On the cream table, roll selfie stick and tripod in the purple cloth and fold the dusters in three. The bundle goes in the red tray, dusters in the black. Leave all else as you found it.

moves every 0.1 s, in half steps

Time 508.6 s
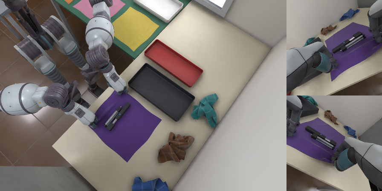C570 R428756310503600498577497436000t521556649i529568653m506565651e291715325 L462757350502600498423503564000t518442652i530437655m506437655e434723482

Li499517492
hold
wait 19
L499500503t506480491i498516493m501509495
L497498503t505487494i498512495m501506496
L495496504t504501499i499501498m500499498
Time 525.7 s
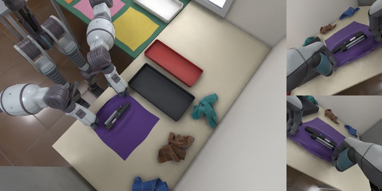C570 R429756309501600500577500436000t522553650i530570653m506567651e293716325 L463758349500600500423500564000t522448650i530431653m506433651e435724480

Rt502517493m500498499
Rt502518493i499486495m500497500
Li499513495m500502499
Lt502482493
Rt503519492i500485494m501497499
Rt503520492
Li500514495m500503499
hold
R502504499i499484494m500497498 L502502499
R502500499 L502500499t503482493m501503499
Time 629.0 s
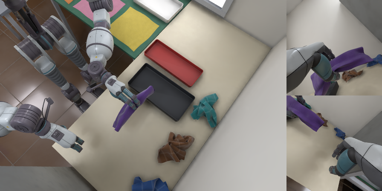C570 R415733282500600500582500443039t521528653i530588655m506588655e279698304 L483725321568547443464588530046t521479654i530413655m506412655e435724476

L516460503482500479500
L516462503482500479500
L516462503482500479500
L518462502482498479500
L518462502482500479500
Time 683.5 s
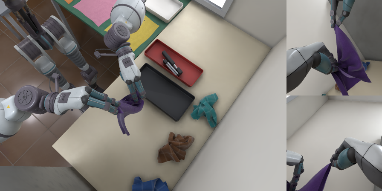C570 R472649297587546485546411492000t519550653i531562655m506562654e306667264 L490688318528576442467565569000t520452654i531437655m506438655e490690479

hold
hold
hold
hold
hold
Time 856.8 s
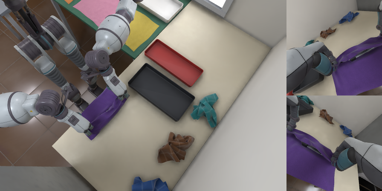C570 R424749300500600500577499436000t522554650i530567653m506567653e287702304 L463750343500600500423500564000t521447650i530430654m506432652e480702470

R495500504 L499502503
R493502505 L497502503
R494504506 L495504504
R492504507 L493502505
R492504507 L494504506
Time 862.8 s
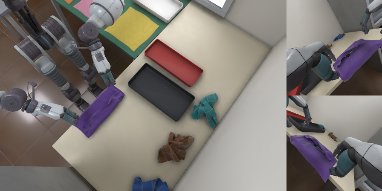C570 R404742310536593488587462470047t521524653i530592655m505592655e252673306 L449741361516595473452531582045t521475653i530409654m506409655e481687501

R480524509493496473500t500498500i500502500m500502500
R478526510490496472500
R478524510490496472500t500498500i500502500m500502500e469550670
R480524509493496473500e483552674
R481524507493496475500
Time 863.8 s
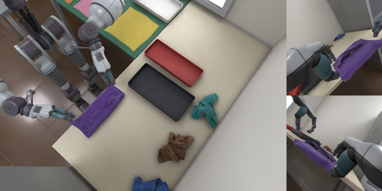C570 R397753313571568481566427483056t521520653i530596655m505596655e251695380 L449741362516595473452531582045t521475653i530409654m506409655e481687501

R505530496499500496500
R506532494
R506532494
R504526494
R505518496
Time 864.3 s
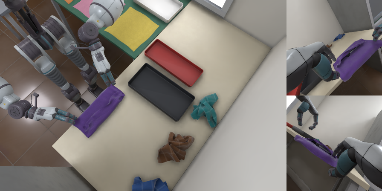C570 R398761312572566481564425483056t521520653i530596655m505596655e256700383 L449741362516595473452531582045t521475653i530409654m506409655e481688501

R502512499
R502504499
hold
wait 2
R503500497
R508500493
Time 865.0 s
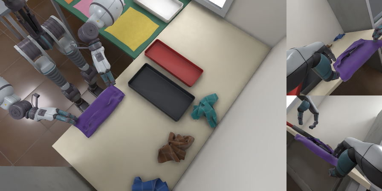C570 R399762311572567481565425483056t521520653i530596655m505596655e257701382 L449741362516595473452531582045t521475653i530409654m506409655e481688501

R517500488
R520500484
R521502482
R519502483t500501500i500499500
R516498486
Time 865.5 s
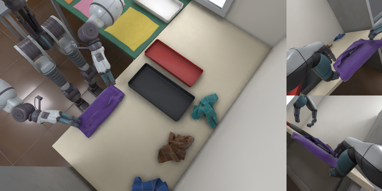C570 R403762308572567481565425483056t521520653i530596655m505596655e260704377 L449741362516595473452531582045t521475653i530409654m506409655e481688501

R512496492t500502500i500498500m500498500
R505492496t501503500i500498500
R500490500t500501500
R496490501t500502500i500498500m500499500
R494490502t500506499i500495499m500497499
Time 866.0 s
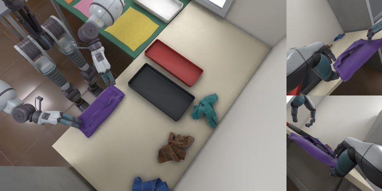C570 R405760307572567481565426483051t521522653i530594655m505594655e259704375 L449741362516595473452531582045t521475653i530409654m506409655e481688501

R494492502t500502500i500497500m500497500
R496492501t500502500i500498500m500498500
R496496501t501507499i500495499m500497499
R494496502t500502500i500498500m500498500
R494498502t500499500i500501500m501500500
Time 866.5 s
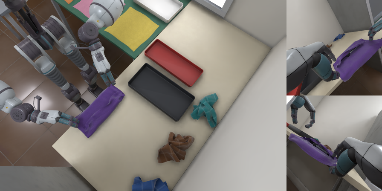C570 R403758307572567481565426483039t522529652i530587654m505590654e258702375 L449741362516595473452531582045t521475653i530409654m506409655e481688501

R496498501t500502500i500499500m500499500
R496498501t500499500i500500501m500499500
R494498502t500503500i500496500m500496500
R494498502t500503500i500496500m500496500
R494498502t500503501i500494500m500496501
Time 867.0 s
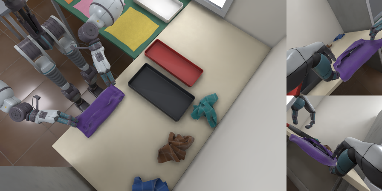C570 R402758308572567481565425483036t522530653i530586654m506587654e257701376 L449741362516595473452531582045t521475653i530409654m506409655e481688501

R496498501t500503500m500496500
R496498501t499503500i500495500m500495500
R496498501t499504500i500496500m500495500
R494498502i500495500m500495500
Rt500503500m500496500
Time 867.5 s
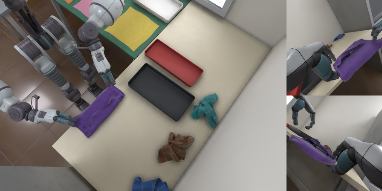C570 R401757308572567481565425483024t521535653i530578655m506579655e256701376 L449741362516595473452531582045t521475653i530409654m506409655e481688501

R496500501t500504500i500496500m500495500
Rt500504500
R496500501t500504500i500497500m500496500
Rt500504500
R496498501t500504500i500497500m500497500
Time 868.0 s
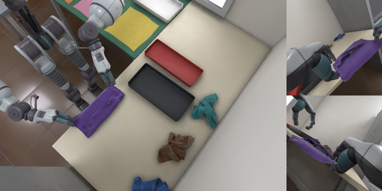C570 R400757308572567481565425483013t521540653i530574655m506573655e255700377 L449741362516595473452531582045t521475653i530409654m506409655e481688501

Rt500504500
R498500501t500502499i500497499
R498500501t501507498i500494498m500497499
R496500501t500502500i500497500m500497500
Rt500501501i500497501m500495500
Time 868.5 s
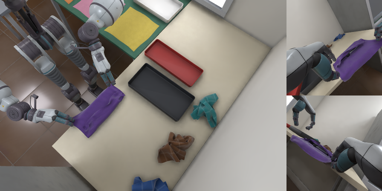C570 R400757308572567481565425483001t522547652i530568654m506570654e255700377 L449741362516595473452531582045t521475653i530409654m506409655e481688501

R498498501t499500501i500498501m500496500
Rt499503501i500495500m500495500
Rt500504500i500494499m500495500
Rt500505500m500495500
Rt500507500i500495499
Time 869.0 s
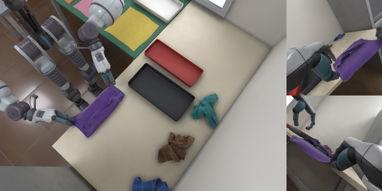C570 R399757308572567481565425483000t521547654i530565655m506563655e255699378 L449741362516595473452531582045t521475653i530409654m506409655e481688501

Rt500504499i500496499m500499500
Rt501510496i499492497m500497498
Rt502518493i499487495m500494497
Rt503524492i499486495m501494497
hold
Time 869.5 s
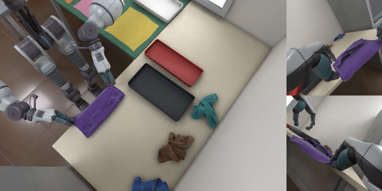C570 R399757308572567481565425483000t520547654i531561654m506557653e255699378 L449741362516595473452531582045t521475653i530409654m506409655e481688501

hold
hold
R500496500501500502500
R500492500501500504500
R502486499503500508500
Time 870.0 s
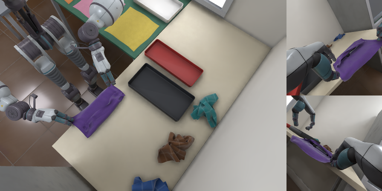C570 R399756308571568481565426483000t521549654i531563655m507557653e254699376 L449741362516595473452531582045t521475653i530409654m506409655e481688501

R502482499503500509500
R501478497503500509500
R501480497503500509500
R504480499503500509500
R506478498501500510500
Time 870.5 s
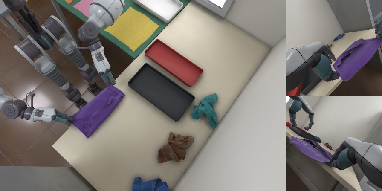C570 R400751308565574483572433481000t521549654i531563655m507557653e247692362 L449741362516595473452531582045t521475653i530409654m506409655e481688501

R509478497501502510500
R511480494502504512500
R513480493504504511500
R511480494504504511500
R511480494504504511500e499462401
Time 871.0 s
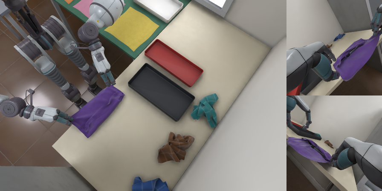C570 R402746307556581484577441477000t521549654i531563655m507558653e244684342 L449741362516595473452531582045t521475653i530409654m506409655e481688501

R511480494502504512500e504460397
R509482495501502510500e506468420
R505488496503502508500e507478447
hold
hold
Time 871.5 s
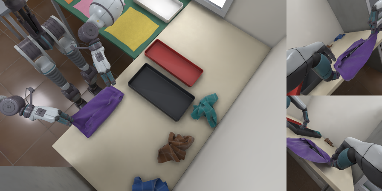C570 R403743306551584484580446474000t521549654i531563655m507558653e245678325 L449741361516595473452531582045t521475653i530409654m506409655e481687501

hold
hold
hold
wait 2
L494504500495502498500i500499500m500499500
L487510498487502494500t500501500
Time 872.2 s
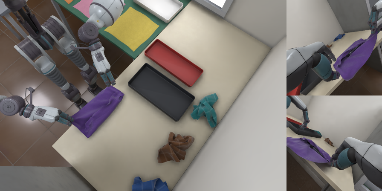C570 R403743306551585484580447474000t521549654i531563655m507558653e245678325 L448741361516595472452532582045t521475653i530409654m506409655e480687501

L478520499480504490500t500502500i500498500m500498500
L473524497474504486500i500499500
L471526497473504484500t500503500i500498500m500498500
L469526496471504485500t500501500e457526517
L471528495471504485500t500503500i500497500m500498500e462524511
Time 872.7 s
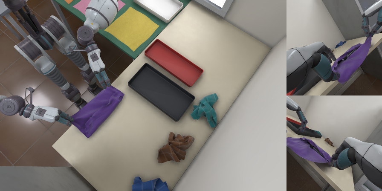C570 R403743306551585484580447474000t521549654i531563655m507558653e245677325 L442746360525585453460553574050t521477653i530407655m506407655e470693506

L471530495471506485500t500501500i500499500
L470528494471506485500t500503500i500498500m500497500
L471530495472504487500t500501500m500499500
L475528496477504489500t500503500i500498500m500498500
L481526494484504491500
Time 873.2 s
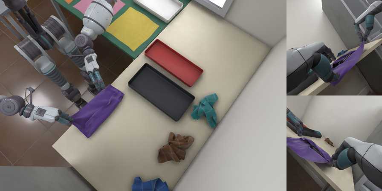C570 R403743306551585484581447474000t521549654i531563655m507558653e245677325 L435753358532568434470574561055t521480653i530404655m506404655e461699507

L491526493492502494500
L495526493
L498526494
L498526494500500500500
L498526494
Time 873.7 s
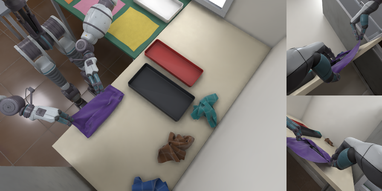C570 R403743306551585484581447474000t521549654i531563655m507558653e245678325 L434759356533564431473577558058t521481653i530403654m506403655e459703504

L499524492
L503520490
L507514489
L513508489
L516504486
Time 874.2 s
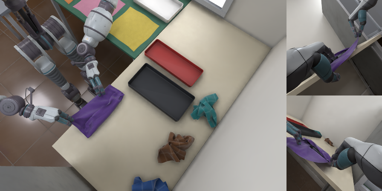C570 R403743306551585484580447474000t521549654i531563655m507558653e245678325 L435763354533564431473577558058t521482653i530403654m506403655e458705501

L520500484
L519498483
L520498484e512500487
L518500485
L515500488
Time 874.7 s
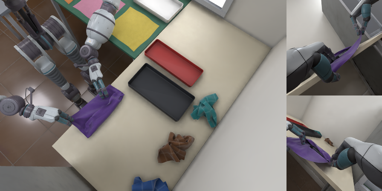C570 R403743306551585484581447474000t521549654i531563655m507558653e245678325 L440763350533564431473577558058t521482653i530403654m506403655e460705499

L511500490
hold
hold
hold
L501498502
L499496503
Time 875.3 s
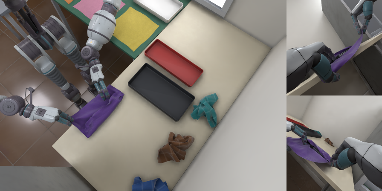C570 R403743306551585484580447474000t521549654i531563655m507558653e245678325 L441763349533564431473577558058t521482653i530403654m506403655e461705498

L499492503
L497490503
L498490505
L498492505t500499500
L499492504
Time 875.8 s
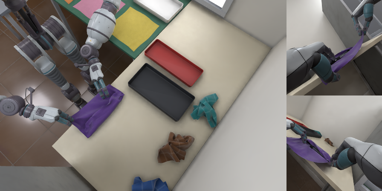C570 R403743306551585484580447474000t521549654i531563655m507558653e245678325 L441761350533564431473577558058t521481653i530403654m506403655e461704499

L502492506t500498500i500502500m500502499
L503492508t501496500
L503492509t500499500i500501500m500502500
L503492509t500498500i500501500
L503494509t500493500i500505500m500502500
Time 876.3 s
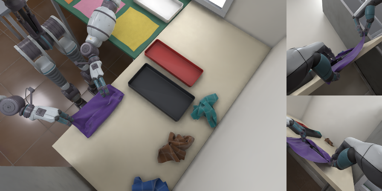C570 R403743306551585484580447474000t521549654i531563655m507558653e245678325 L441759352533564431473577558053t521479653i530405655m506405655e462702501

L503494508t500498500i500503500m500503500
L503494508t500497500m500502500
L503494508t501492498i500505499m500504499
L503496509t500498500i500503500m500502500
L503498509t500501500i499500500m500501500
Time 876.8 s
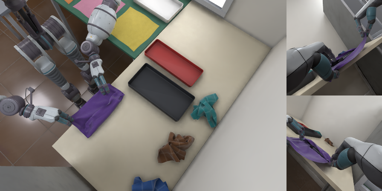C570 R403743306551585484580447474000t521549654i531563655m507558653e245678325 L442758354533564431473577558040t522470652i530412654m506409654e463701503

L503498508t500498500i500502500m500502500
L503498508t500499500i500502500m500502500
L503500508t500497500i500504500m500504500
L503500508t499498500i500503500m500504500
L501500508t500497500i500504500m500504500
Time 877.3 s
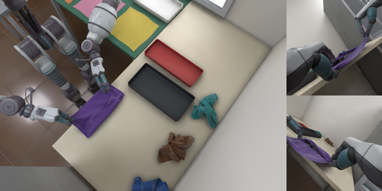C570 R403743306551585484580447474000t521549654i531563655m507558653e245678325 L443758356533564431473577558035t522470653i530414654m506413654e463699505

L501498508i500503500m500504500
L503500508t500497500i500504500m500504500
L503500508m500504500
L503500508t500497500i500504500m500504500
L501500508t500497500m500503500
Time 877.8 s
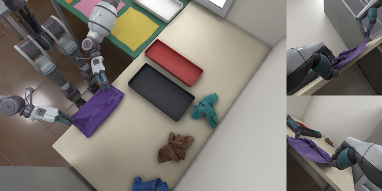C570 R403743306551585484580447474000t521549654i531563655m507558653e245678325 L443757358533564431473577558026t522466653i530420654m506419654e464698506

L500500506i500504500m500504500
L499500504t500497500
L499500504t500497500i500503500m500504500
Lt500497500i500502500
L499502504t499497500i500503500m500503500
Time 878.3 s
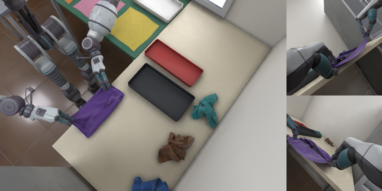C570 R403743306551585484580447474000t521549654i531563655m507558653e245678325 L443757359533564431473577558018t522462653i530424654m506424654e464697507

Lt499497500i500503500m500502500
L499502504t500497500i500504500m500503500
L499500504t500497500m500503500
L499500504t500497500i500503500m500504500
L499500503t500497500i500504500m500504500
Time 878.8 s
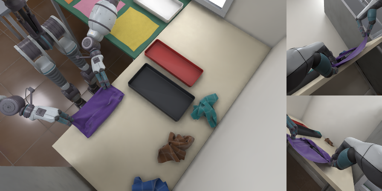C570 R403743306551585484580447474000t521549654i531563655m507558653e245678325 L443758360533564431473577558008t521457653i530429654m506429654e464697508

L499500503t500497500i500504500m500505500
L499502504t500497500i500505500m500505500
Lt500496500i500505500m500505500
Li500505500m500505500
Lt500496500i500505499m500505500
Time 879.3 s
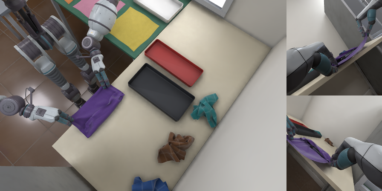C570 R403743306551585484580447474000t521549654i531563655m507558653e245678325 L443758361533564431473577558000t522454653i530435655m506436655e464697508

Lt500494500
Lt500497499i500503499m500501499
Lt501490496i500509497m500503498
Lt502483494i499514495m500505497
Lt502479493i499515494m500506497
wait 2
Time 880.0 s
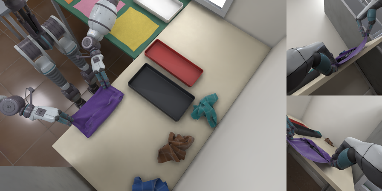C570 R403743306551585484580447474000t521549654i531563655m507558653e245678325 L443758361533564431473577558000t521453653i531436655m505441653e464697508

Li498515494
L500498500
R502500499501500502500 L500494500503500501500
L501488497506498504500e508494499
R502498499501502502500 L504482494510496505500
R502498499501504504500 L506476494513494506500
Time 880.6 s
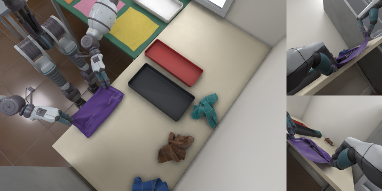C570 R403743306550585484581448473000t521549654i531563655m507558653e245677323 L443755360533568435470573561000t520453653i529436655m505441653e465696508

R503498501501504504500 L507474495515494507500
R502496499499504504500 L504472494515496507500
R504496499501504504500 L507472491515496507500
R508496497502504506500 L507476491516494509500
R509496495503506508500 L511478488514492510500
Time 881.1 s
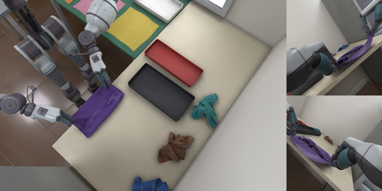C570 R404742306546587483582451470000t521549654i531563655m507558653e247676319 L445749359530579446462562569000t520453653i529436655m505441653e467695508

R510494492503506509500 L511478488514494510500
R510492492503506509500 L514478486516494509500
R512490492503506509500 L514480486516492509500
R513492493503506509500 L514480486516492509500
R513494493505506509500 L512480487516492509500
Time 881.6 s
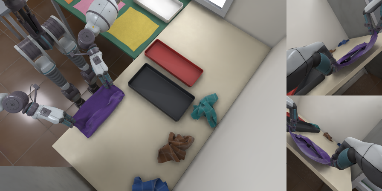C570 R407741304538591484584459464000t521549654i531563655m507558653e252675309 L448745356526587459453549573000t520452653i529436655m505441653e470696503

R514492491503506509500 L514480485517494511500
R513492489504506511500 L516484484517492511500
R516492486507506513500 L519486483517492511500
R518492485507506513500 L519488483515492512500e524504460
R520492484507506513500 L521488480514494510500
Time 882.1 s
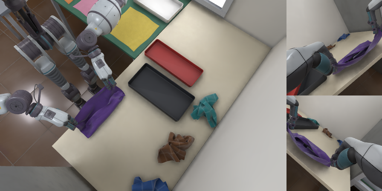C570 R410739301528595486585469458000t521550654i531563655m507558653e259676300 L452741352520594473443534575000t520452653i529436655m505441653e474697494

R520492484507506514500e540506463 L521490482514494510500
R520492484507506514500e540506463 L521490482517494511500
R518490485507506514500 L521488480515492512500
R518496485507506514500 L519494481515492512500
R519496483507506513500 L521494482514492510500
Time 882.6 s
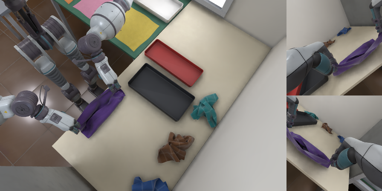C570 R415738297515598491586483452000t521550654i531563655m507558653e269679292 L457739348512598486436518575000t521452653i529435655m505441653e479698484

R520502484509508514500 L521500482514494510500
R522504484509508514500 L521504482512494511500
R524504483509506514500 L523506481513494512500
R521506482507506514500 L521506482513494512500
R521506482509506514500 L523504481512494511500
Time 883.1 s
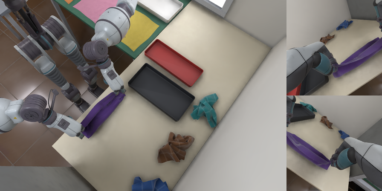C570 R420739293503600498584497446000t521550654i531563655m507558653e280684289 L462741344502600498431503573000t521452653i529435655m505441653e482699474

R522506484509506514500 L519506481510494511500e513498466
R519506483508506512500 L519506483510494509500
R518508485506504511500 L518508485510496509500
R515512488505504509500 L515512488509496507500
R516514490505502507500 L513514489506496506500
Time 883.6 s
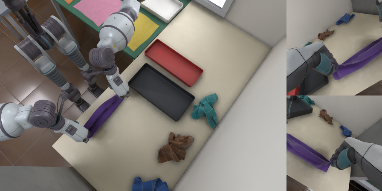C570 R424741290493600505581508443000t521550654i531563655m507558653e290689287 L466743341494600506428492569000t521452653i529435655m505441653e484699467

R513516489505502507500 L511514490506498504500
R512514487505502507500 L512514492505498507500
R511514490505504507500 L511514490505498507500
R512514492505504507500 L511514490506498506500
R510512492504502505500 L510512492506498504500
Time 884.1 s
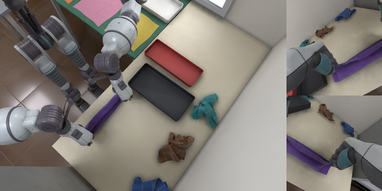C570 R427745288488599509579515441000t521550654i531563655m507558653e296692287 L469746338489599511428484567000t521452653i529435655m505441653e484700463

R508510493504500505500 L507510495503498503500
hold
hold
hold
L500500500
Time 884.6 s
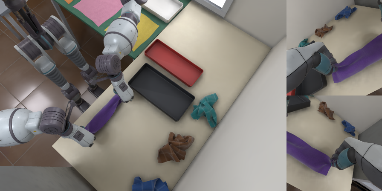C570 R427746287486598510579517442000t521550654i531563655m507558653e298693286 L469747338488599511427483567000t521452653i529435655m505441653e484700462

hold
hold
R502502499 L502502499501500502500
R503504497501502502500 L504504499
R505508496501502504500 L505506496503498503500
R507510495503502503500 L505508496503498503500
